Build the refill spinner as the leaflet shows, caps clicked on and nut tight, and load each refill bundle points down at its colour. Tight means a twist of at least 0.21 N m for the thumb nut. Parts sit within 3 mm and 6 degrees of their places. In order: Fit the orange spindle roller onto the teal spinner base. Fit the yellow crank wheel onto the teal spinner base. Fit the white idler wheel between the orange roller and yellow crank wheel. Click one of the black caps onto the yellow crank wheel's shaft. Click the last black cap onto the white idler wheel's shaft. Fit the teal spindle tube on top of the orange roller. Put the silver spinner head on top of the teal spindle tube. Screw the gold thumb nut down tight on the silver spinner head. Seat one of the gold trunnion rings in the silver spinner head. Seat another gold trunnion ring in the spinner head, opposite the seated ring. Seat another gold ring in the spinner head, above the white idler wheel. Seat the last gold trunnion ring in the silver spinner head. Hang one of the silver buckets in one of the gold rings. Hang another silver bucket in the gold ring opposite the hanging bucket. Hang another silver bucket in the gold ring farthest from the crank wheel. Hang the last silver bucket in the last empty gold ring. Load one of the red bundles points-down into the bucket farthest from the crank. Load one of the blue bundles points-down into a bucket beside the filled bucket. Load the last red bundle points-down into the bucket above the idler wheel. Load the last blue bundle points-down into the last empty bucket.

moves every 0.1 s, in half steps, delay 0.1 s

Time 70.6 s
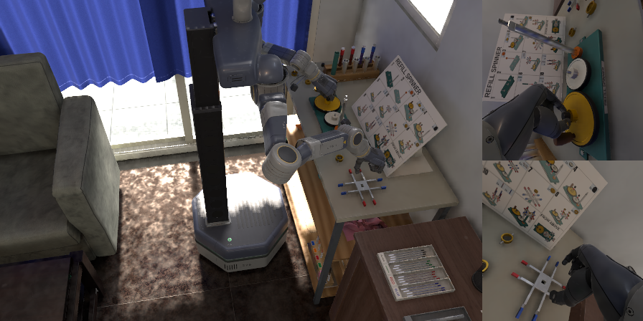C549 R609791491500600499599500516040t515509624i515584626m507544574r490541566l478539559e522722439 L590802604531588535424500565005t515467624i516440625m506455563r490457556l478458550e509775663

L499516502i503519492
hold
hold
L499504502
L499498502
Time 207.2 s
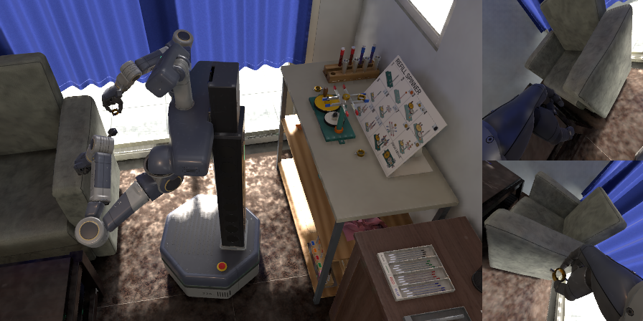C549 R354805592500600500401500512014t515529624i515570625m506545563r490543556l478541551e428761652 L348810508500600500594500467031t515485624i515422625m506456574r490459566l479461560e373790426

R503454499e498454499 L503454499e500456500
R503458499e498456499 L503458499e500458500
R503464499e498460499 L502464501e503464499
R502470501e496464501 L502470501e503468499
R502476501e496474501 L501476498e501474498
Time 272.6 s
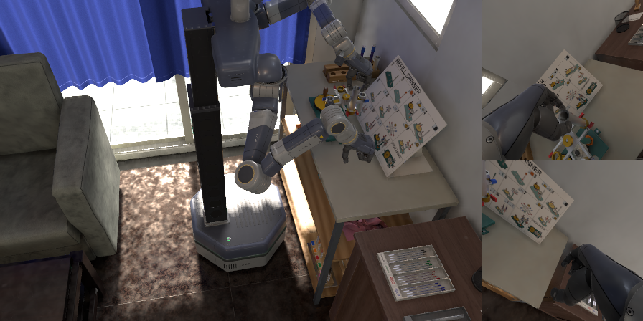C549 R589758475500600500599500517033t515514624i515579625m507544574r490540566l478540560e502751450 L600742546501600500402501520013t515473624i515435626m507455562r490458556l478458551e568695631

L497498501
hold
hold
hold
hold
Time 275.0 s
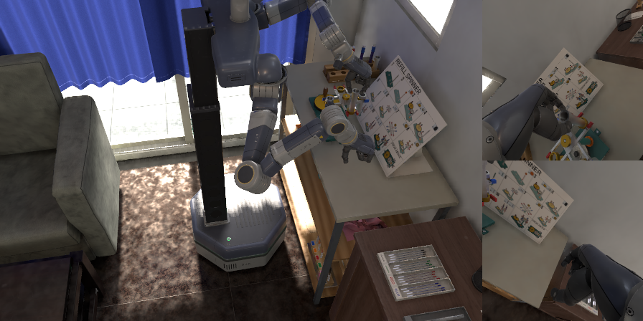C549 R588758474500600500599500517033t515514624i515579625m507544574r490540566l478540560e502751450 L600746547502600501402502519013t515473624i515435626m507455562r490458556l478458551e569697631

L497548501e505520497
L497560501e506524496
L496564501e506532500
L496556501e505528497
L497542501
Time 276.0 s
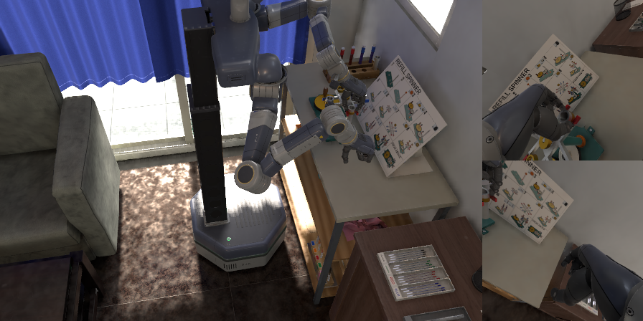C549 R588758474500600500599500517033t515514624i515579625m507544574r490540566l478540560e502751450 L600765546502600501402502519013t515473624i515435626m507455562r490458556l478458551e571706630

L499496502t500501500i500499500
L499492502t500502500i500498500
L497476503t500503500i500497500
L498458506498496499500t500504500i500496500
L507448525496486499500t500509500i500489500m500501505r500500503l500502504
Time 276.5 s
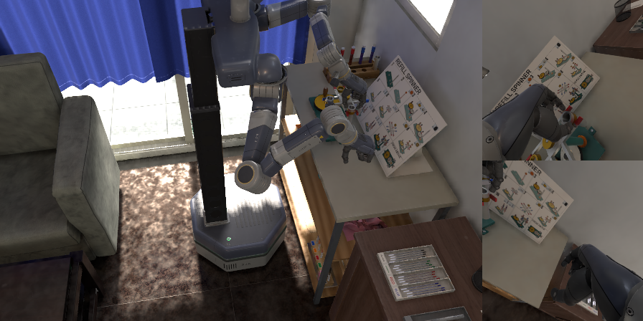C549 R589758474500600500599500517033t515514624i515579625m507544574r490540566l478540560e502751450 L600762546503600501402502519018t515476624i515432626m507455562r490458556l478458551e571705630

L520448548494476500500t500507500i500491500m500502507r500501504l500501503e490474530
L532476571493470502500t500504500m499501508r500502507l501502506e488486544
L538506586491466501500m499500506e486504556
L536520589491464501500m500500505r500501505l500500503e486516556
L534520582492464499500m500500503r500500502l500500502e486516550
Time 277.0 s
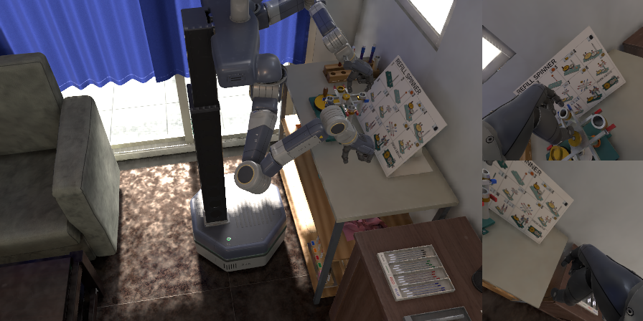C549 R588758474500600500599500517033t515514624i515579625m507544574r490540566l478540560e502751450 L608756563503600494400502492029t515484624i515423626m506457572r490460563l479461557e568702641

L532522577490466497500r500500502l500500502e485518546
L531522575490466497500e485516541
L531520575492464498500e486516536
L531520573492464498500e486514529
L530520571491464495500
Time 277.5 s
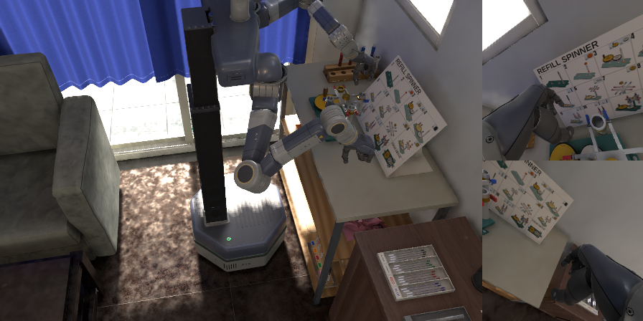C549 R588757474500600501599500517033t515514624i515579625m507544574r490540566l478540560e502750451 L616761582507599488407502462029t515484624i515422626m506457574r490460566l479461559e563706653

L528518570493466496500
L527516567493466496500
L527518567494464494500
L527520567494464494500e491510516
L529518568494464494500
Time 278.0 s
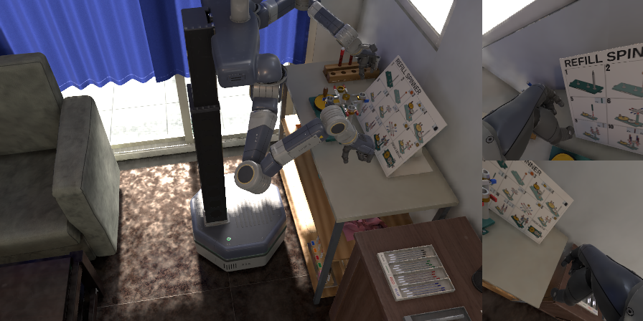C549 R588757474500600500599500517033t515514624i515579625m507544574r490540566l478540560e502751450 L626767603517597484428501431029t515484624i515422626m506457574r490460566l479461559e560712660

L527518567494466492500
L527520567494466492500
L528518570494464492500
L528518570496464492500e500514500
L528520570497466491500e500510500
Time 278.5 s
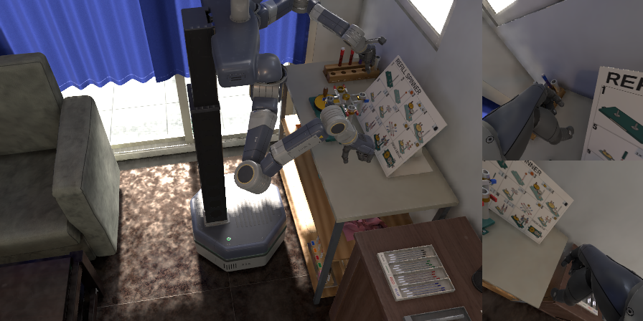C549 R588757474500600500599500517033t515514624i515579625m507544574r490540566l478540560e502751450 L635773622529595486456500410029t515484624i515422626m506457574r490460566l479461559e557716664

L530520571497466491500
L531520573497464491500
L531520575499464491500
L534524578499466489500e509514486
L535524581499466489500
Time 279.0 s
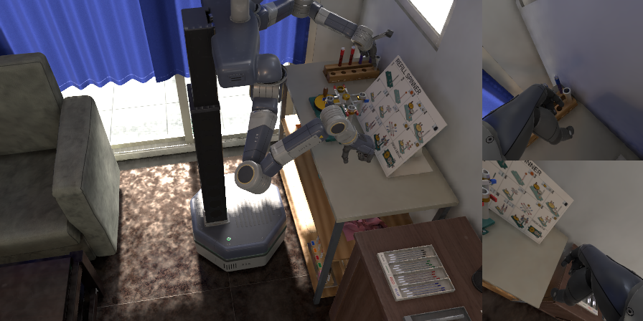C549 R589757474500600500599500517033t515514624i515579625m507544574r490540566l478540560e502751450 L644778640539592494485500401029t515484624i515422626m506457574r490460566l479461559e558721663

L535522581501468492500
L533520574501472492500
L525516559500480494500
L516512541501486496500
L508504521
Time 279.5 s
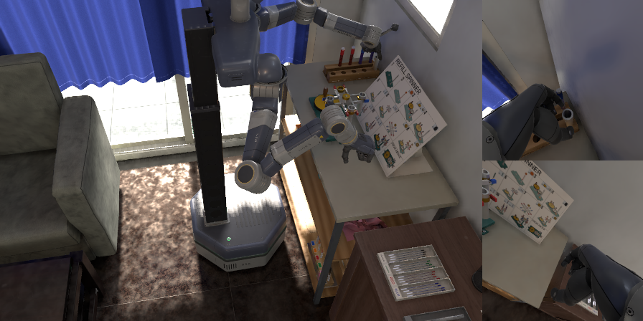C549 R589758474500600500599500517033t515514624i515579625m507544574r490540566l478540560e502751450 L654785662546589506514500401029t515484624i515422626m506457574r490460566l479461559e561726657

L501500504501498498500
hold
hold
hold
L497512503498502499500t500495500i500506500
L497524503
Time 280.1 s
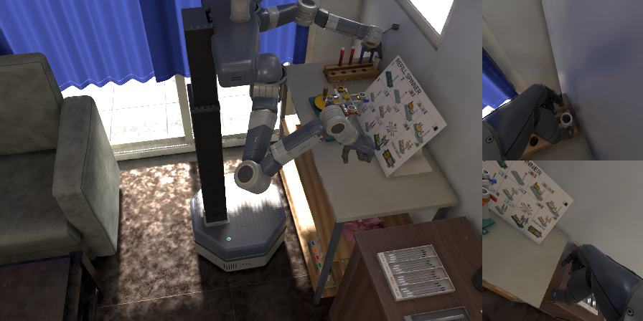C549 R588757474500600500599500517033t515514624i515579625m507544574r490540566l478540560e502751450 L655785664546588508516501401029t515484624i515422626m506457574r490460566l479461559e562727655

L497524503t500495500i500506500
L497516501t500496500i500507500
L497508501t500496500i500507500
Lt500496500i500507499
Lt500496500i500507499
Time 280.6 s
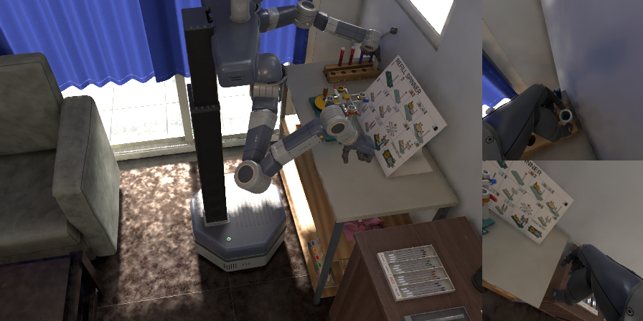C549 R589757474500600500599500517033t515514624i515579625m507544574r490540566l478540560e502751450 L655790664546588507515500401019t515478624i515431626m506457574r490460566l479461559e561730655

Lt500500499i500502500
Lt500493498i501508498m500500499r500500499l500500499
Lt501485496i502515495m500500497r500500497l500500497
Lt502480495i503520493l501500497
Lt502480495m500500497r500500497
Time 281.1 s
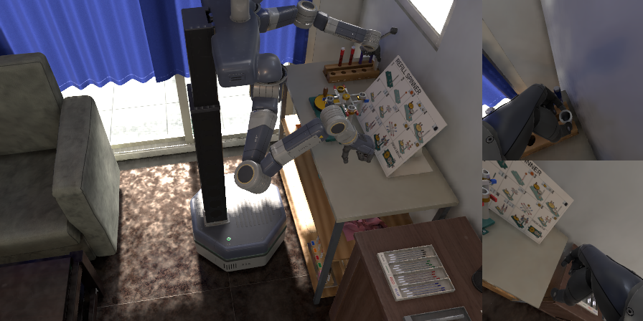C549 R589757474500600500599500517033t515514624i515579625m507544574r490540566l478540560e502751450 L655790664546588507515500401014t515475624i515436625m506457573r490460565l478461558e561730655

L496496501m500500497r500500497l501499498
L496478501m500500497l501499498e504486501
L496458501m500500497r500500497l500500498e502472507
L490438493500506500500m500500497r500500497l500500498
L481426479500512500500
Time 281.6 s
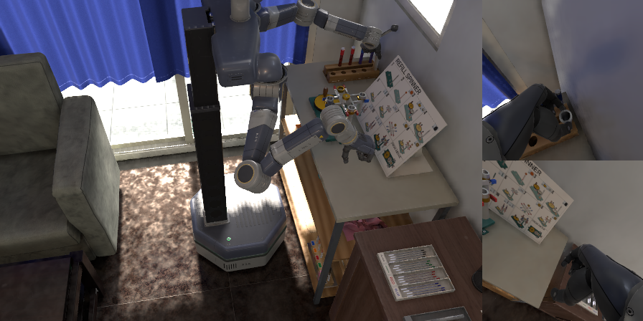C549 R589757474500600500599500517033t515514624i515579625m507544574r490540566l478540560e502751450 L654786664547588507515500401013t515475624i515437625m506456568r490460561l479460555e561726656

L466432455500520500500m500500497r500499498l500499498
L449446435500526500500e471466543
L442454427500532500500
L442458425499534502500m500499498r499499499l500499499
L444458425499536502500
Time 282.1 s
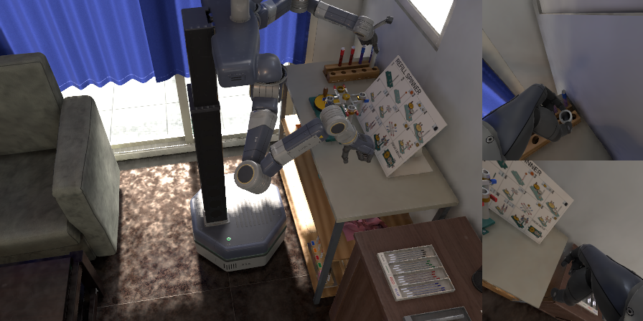C549 R588757474500600500599500517033t515514624i515579625m507544574r490540566l478540560e502751450 L644769650547588498494501400013t515475624i515437625m506456564r490459558l479459552e554717668

L444458427498538499500e475474526
L445460430498538499500r500499499
L449462431499538502500
L449462431499536502500
L450460433500536500500e486478510
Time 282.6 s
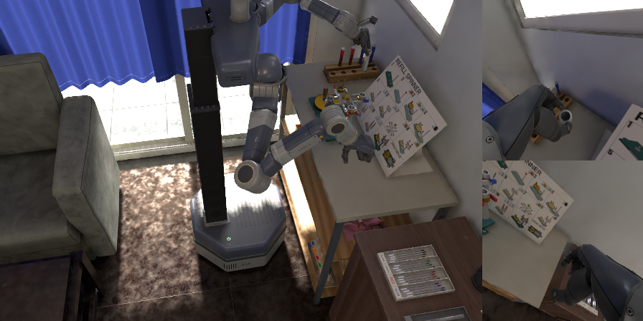C549 R588757474500600500599500517033t515514624i515579625m507544574r490540566l478540560e502751450 L629758629543588482460500408014t515475624i515437625m506455563r490458556l478458551e548711674

L450462433498538499500e487476506
L450462433498538499500e487480508
L448460433499536502500
L449458431499536502500
L448460427500538500500
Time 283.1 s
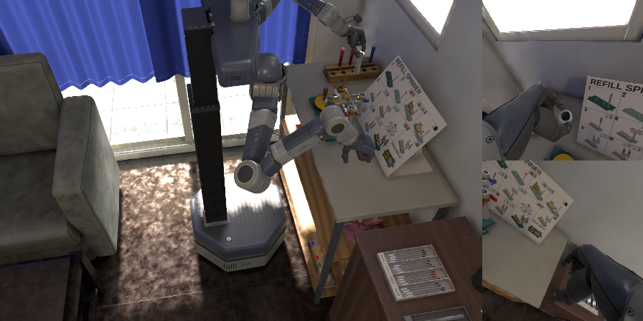C549 R588758474500600500599500517033t515514624i515579625m507544574r490540566l478540560e502751450 L617748611535588469433500425014t515475624i515437625m506455563r490458556l478458551e544705676

L446458426500538500500e505480491
L444456425500534500500e511476485
L444460425498532499500e517484478
L450486433497530501500e517494480
L460512447499524502500
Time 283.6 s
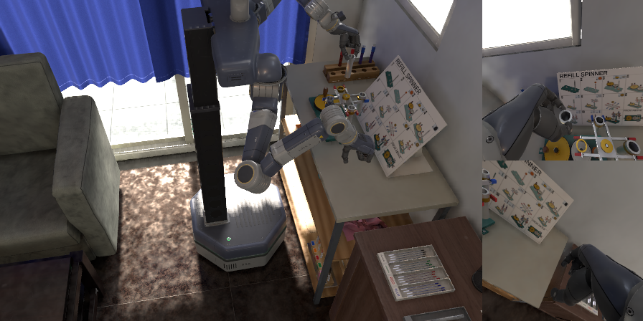C549 R588757474500600500599500517033t515514624i515579625m507544574r490540566l478540560e502751450 L600736588522588459411501455014t515475624i515437625m506455563r490458556l478458551e547700673

L476528469500516500500
L490534493498510499500
L496522501
R497498503 L499508504
hold
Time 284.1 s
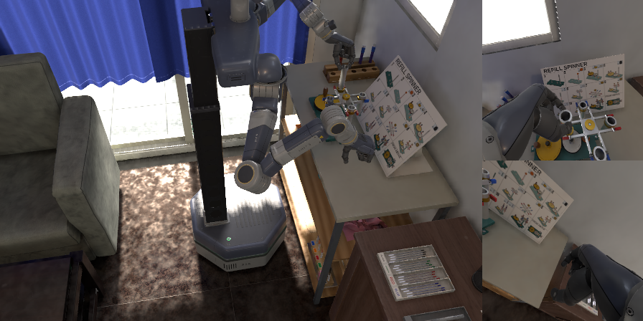C549 R589758474500600500599500517033t515514624i515579625m507544574r490540566l478540560e502751450 L595742580515588456405500468014t515475624i515437625m506455563r490458556l478458551e549704672

hold
hold
hold
hold
L497500503502500501500
L497502503
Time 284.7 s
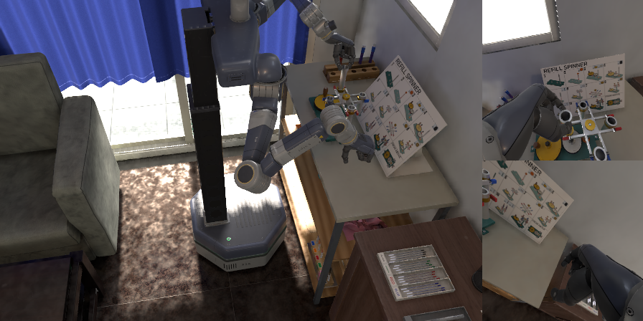C549 R589758475500600500599500517033t515514624i515579625m507544574r490540566l478540560e502751450 L595742580515588456405500468014t515475624i515437625m506455563r490458556l478458551e549704672

L499504502
L499508502
L497508501
L496508501
hold
